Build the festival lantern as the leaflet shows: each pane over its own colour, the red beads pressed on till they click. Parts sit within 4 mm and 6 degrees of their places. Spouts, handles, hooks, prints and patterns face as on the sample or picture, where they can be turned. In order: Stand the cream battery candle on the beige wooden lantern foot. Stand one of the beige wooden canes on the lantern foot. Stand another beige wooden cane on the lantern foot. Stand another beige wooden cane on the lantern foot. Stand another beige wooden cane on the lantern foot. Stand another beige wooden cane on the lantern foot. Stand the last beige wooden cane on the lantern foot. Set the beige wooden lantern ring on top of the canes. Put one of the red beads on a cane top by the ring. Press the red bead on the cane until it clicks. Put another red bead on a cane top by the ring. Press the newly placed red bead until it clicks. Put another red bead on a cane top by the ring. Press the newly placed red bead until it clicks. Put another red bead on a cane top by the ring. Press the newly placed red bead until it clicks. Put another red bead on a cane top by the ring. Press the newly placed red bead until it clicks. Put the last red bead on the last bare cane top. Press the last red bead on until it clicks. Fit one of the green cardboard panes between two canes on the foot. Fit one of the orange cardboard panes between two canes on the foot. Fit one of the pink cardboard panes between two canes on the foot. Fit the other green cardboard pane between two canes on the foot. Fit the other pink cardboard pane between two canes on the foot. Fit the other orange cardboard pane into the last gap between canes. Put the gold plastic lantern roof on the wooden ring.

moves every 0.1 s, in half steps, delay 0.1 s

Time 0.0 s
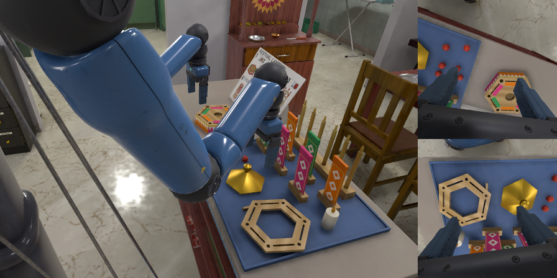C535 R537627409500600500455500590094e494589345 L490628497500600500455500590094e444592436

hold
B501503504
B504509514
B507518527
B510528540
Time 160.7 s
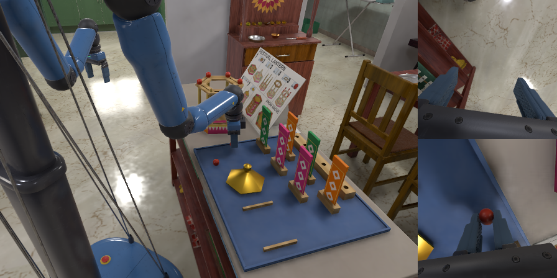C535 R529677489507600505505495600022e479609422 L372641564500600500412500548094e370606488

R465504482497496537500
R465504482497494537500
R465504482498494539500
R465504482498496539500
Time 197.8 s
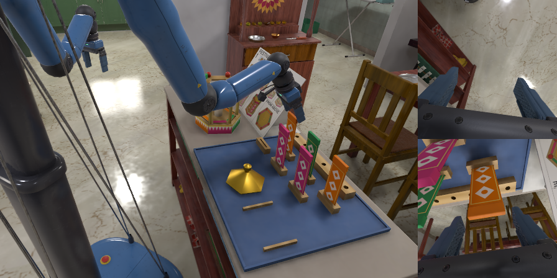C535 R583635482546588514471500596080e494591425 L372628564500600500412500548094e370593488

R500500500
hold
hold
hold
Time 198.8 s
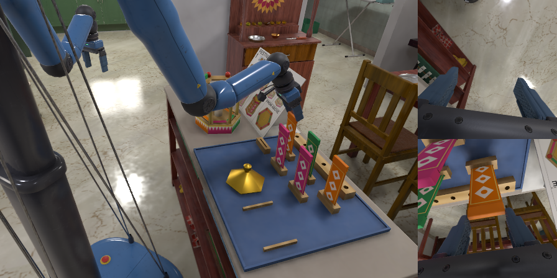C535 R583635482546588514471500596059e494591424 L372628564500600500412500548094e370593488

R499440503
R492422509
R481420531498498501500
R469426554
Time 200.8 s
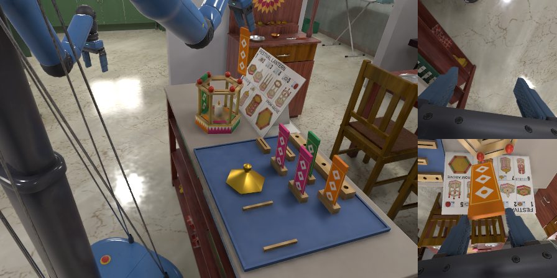C535 R537575551537590523447500585059e491559470 L372628564500600500412500548094e370593488

R472526532
R489528512
R498520501500498500500
R501506497500498500500
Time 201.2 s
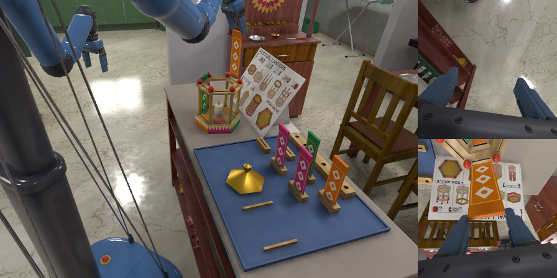C535 R531580558535591523444500583059e487556474 L372628564500600500412500548094e370593488

hold
hold
R498512501
R498524501
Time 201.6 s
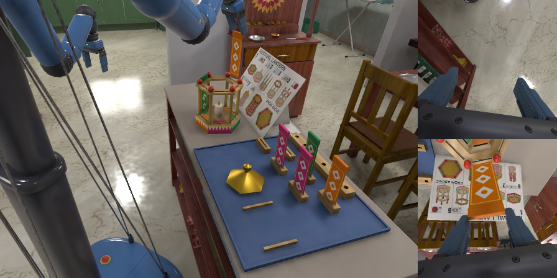C535 R532581558535591524443500582059e487557473 L372628564500600500412500548094e370593488

R498526501
R500520500
R500518500
R499520498
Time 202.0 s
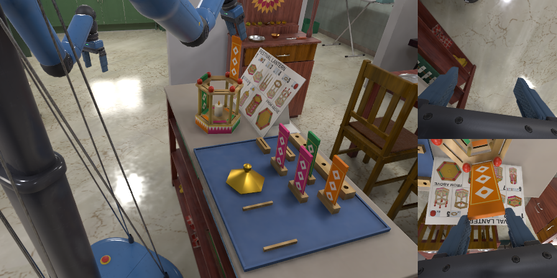C535 R531586558535591524443500582059e487558472 L372628564500600500412500548094e370593488

R499540498
R500560500
R500576500
R500582500
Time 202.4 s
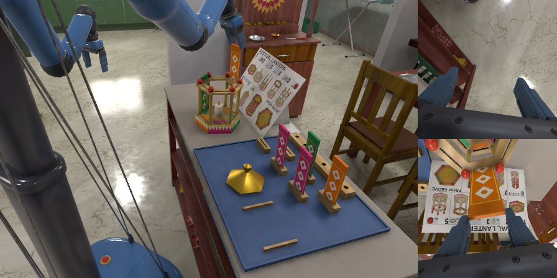C535 R531596558535591524443500582059e486561471 L372628564500600500412500548094e370593488

R499584498
R499582498
R499582498
R500578500
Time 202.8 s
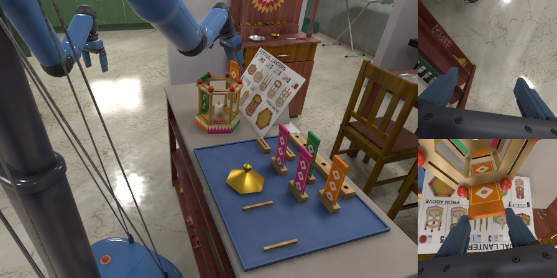C535 R531615558535591524443500582059e486565468 L372628564500600500412500548094e370593488

R500558500
R500536500
R500518500
hold
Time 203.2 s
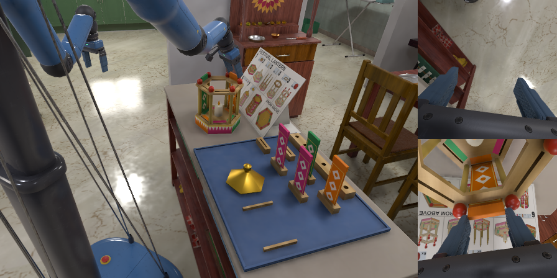C535 R532627558535591524443500582059e486564469 L372628564500600500412500548094e370593488

hold
R499500498
hold
hold
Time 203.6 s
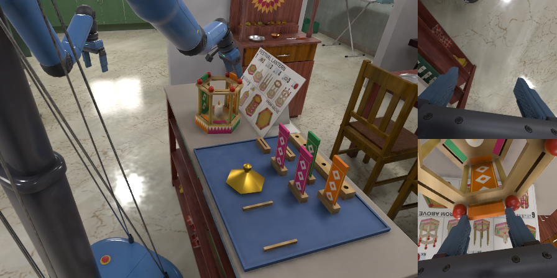C535 R531627558535591524443500582059e486564468 L372628564500600500412500548094e370593488

R500500500500500500515
hold
hold
hold
hold
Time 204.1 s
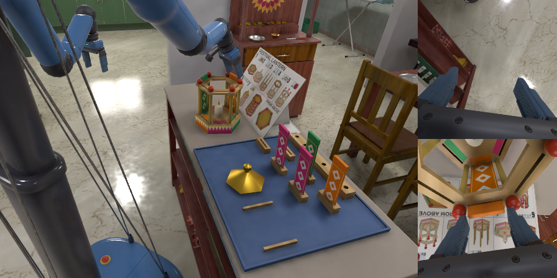C535 R531627558535590524443500582073e486564468 L372628564500600500412500548094e370593488

hold
R499500498
R494490496
R491476492
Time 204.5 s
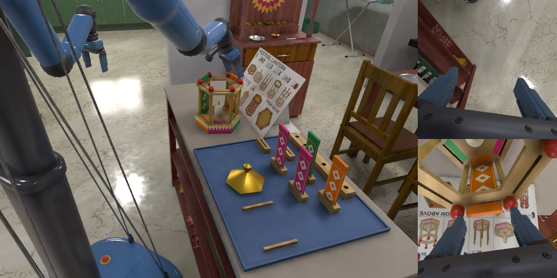C535 R531627558535591524443500582074e486564468 L372628564500600500412500548094e370593488

R493462477500502500500
R494456456502504499500
R505462429502508499500
R517472410501510497506
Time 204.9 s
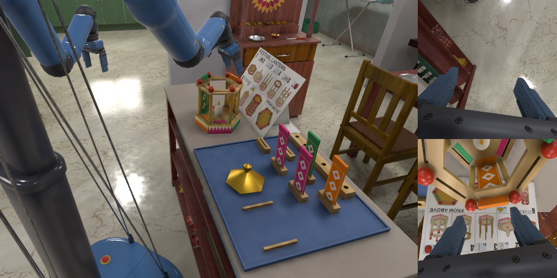C535 R530619551536590524445500584074e484572463 L372628564500600500412500548094e370593488

R528484403499510498500
R535496400499510498500
R538500402499510498500
R538500402499510498500
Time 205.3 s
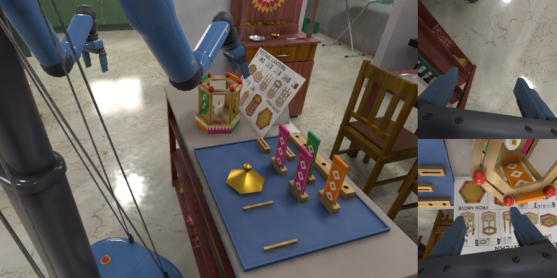C535 R536616530539590522451500587080e483584448 L372628564500600500412500548094e370593488

R535500400500508500500
R535502400500508500500
R536502402499510498500
R538502402499510498500
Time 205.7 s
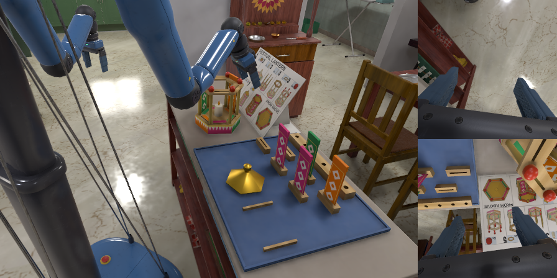C535 R544616508540589520457499590080e482591434 L372628564500600500412500548094e370593488

R538506402499508498500
R538510404499508498500
R539514406499508498500
R540518407499508498500
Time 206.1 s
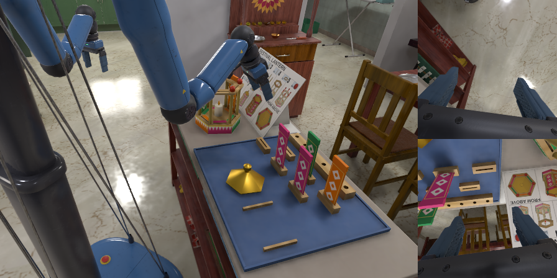C535 R552618486542589517463500593080e480596421 L372628564500600500412500548094e370593488

R542524409501510497500
R543526411501510497500
R539528420499508498500
R534526435499506496500
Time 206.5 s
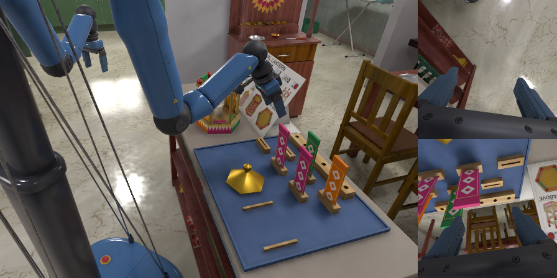C535 R561623466545588515469499595080e477598411 L372628564500600500412500548094e370593488

R525526460
R518524486
R510514497500502500500
hold
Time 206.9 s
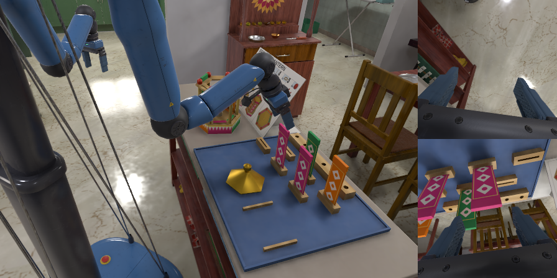C535 R566628459546588514471500596080e475599408 L372628564500600500412500548094e370593488

hold
hold
hold
R507512502
R514524504
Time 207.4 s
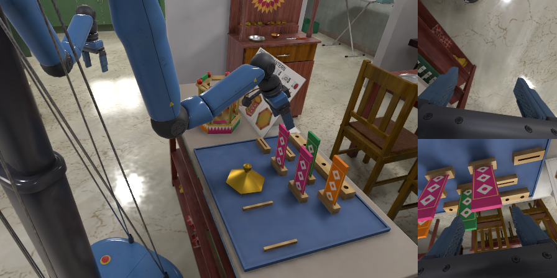C535 R566629459546588514471500596080e476599408 L372628564500600500412500548094e370593488

R518530505
R516528505
R509516501
hold
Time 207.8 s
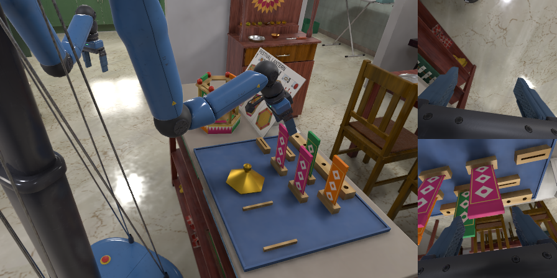C535 R570634460546588514471500596080e477599409 L372628564500600500412500548094e370593488

hold
R497500499500500500474
hold
R500500500
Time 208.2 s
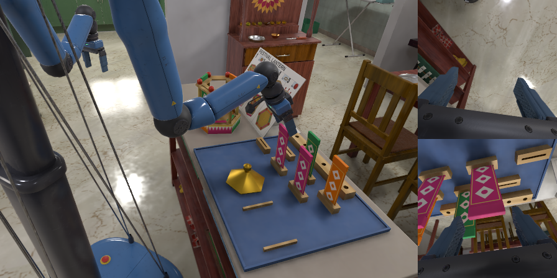C535 R570635460546588514471500596080e477599409 L372628564500600500412500548094e370593488

hold
hold
hold
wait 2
R500484500
